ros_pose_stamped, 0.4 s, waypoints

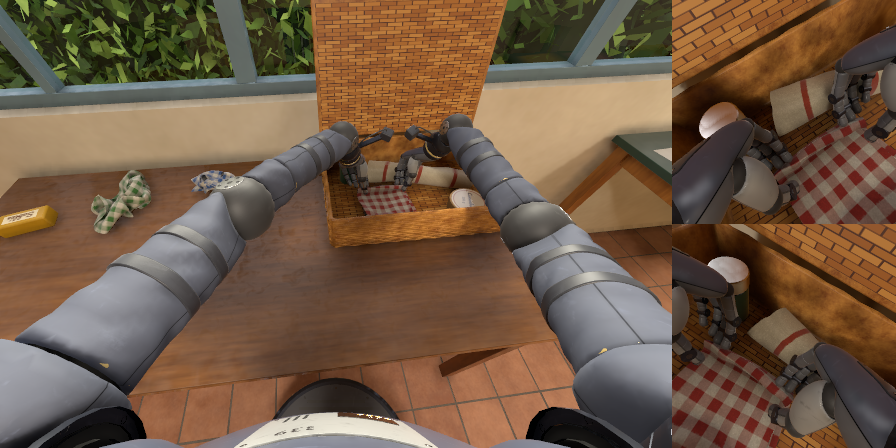R 707 -202 52, -31 21 -93, 93 24 -26, 23, tips 15 28 124, 21 66 126, 4 66 125, -12 68 121, -28 68 109. L 694 -87 51, -25 -28 -92, -97 2 26, 23, tips 15 -28 124, 21 -66 125, 4 -66 125, -11 -70 121, -28 -68 109. Base. Head 0 52. Camera 125 0 595, 62 0 -79, 0 -100 0
right_pose: {position: {x: 0.7067, y: -0.2019, z: 0.0518}, orientation: {x: -0.614, y: -0.765, z: 0.016, w: 0.192}}
right_gripper: {position: 0.0228}
right_thumb: {thumb_x: 0.0153, thumb_y: 0.0280, thumb_z: 0.1244}
right_index: {index_x: 0.0212, index_y: 0.0656, index_z: 0.1258}
right_middle: {middle_x: 0.0039, middle_y: 0.0660, middle_z: 0.1255}
right_ring: {ring_x: -0.0122, ring_y: 0.0680, ring_z: 0.1211}
right_little: {little_x: -0.0279, little_y: 0.0681, little_z: 0.1091}
left_pose: {position: {x: 0.6942, y: -0.0871, z: 0.0512}, orientation: {x: 0.699, y: -0.689, z: 0.010, w: 0.194}}
left_gripper: {position: 0.0228}
left_thumb: {thumb_x: 0.0150, thumb_y: -0.0279, thumb_z: 0.1240}
left_index: {index_x: 0.0209, index_y: -0.0656, index_z: 0.1251}
left_middle: {middle_x: 0.0041, middle_y: -0.0657, middle_z: 0.1249}
left_ring: {ring_x: -0.0115, ring_y: -0.0697, ring_z: 0.1207}
left_little: {little_x: -0.0277, little_y: -0.0679, little_z: 0.1091}
base: {forward: 0.0000, left: 0.0000, turn_left: 0.000}
head: {pan: 0.001, tilt: 0.907}

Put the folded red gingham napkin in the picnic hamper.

right_pose: {position: {x: 0.7039, y: -0.2021, z: 0.0452}, orientation: {x: -0.614, y: -0.765, z: 0.016, w: 0.193}}
right_gripper: {position: 0.0232}
right_thumb: {thumb_x: 0.0152, thumb_y: 0.0282, thumb_z: 0.1244}
right_index: {index_x: 0.0212, index_y: 0.0660, index_z: 0.1257}
right_middle: {middle_x: 0.0039, middle_y: 0.0657, middle_z: 0.1256}
right_ring: {ring_x: -0.0126, ring_y: 0.0677, ring_z: 0.1222}
right_little: {little_x: -0.0275, little_y: 0.0676, little_z: 0.1091}
left_pose: {position: {x: 0.6917, y: -0.0872, z: 0.0456}, orientation: {x: 0.698, y: -0.689, z: 0.009, w: 0.194}}
left_gripper: {position: 0.0229}
left_thumb: {thumb_x: 0.0151, thumb_y: -0.0279, thumb_z: 0.1239}
left_index: {index_x: 0.0209, index_y: -0.0659, index_z: 0.1249}
left_middle: {middle_x: 0.0041, middle_y: -0.0660, middle_z: 0.1248}
left_ring: {ring_x: -0.0125, ring_y: -0.0666, ring_z: 0.1217}
left_little: {little_x: -0.0274, little_y: -0.0680, little_z: 0.1087}
base: {forward: 0.0002, left: 0.0000, turn_left: 0.000}
